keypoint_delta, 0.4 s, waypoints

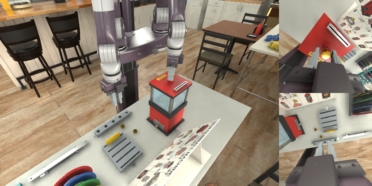R -111 438 471, 0 100 0, -75 0 -66, 17. L 152 418 635, 1 100 0, -28 0 -96, 41. Base. Camera 772, -2 64 77, 100 2 0

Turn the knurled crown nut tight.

R500500500 L501500498554499511443500489 B500500500
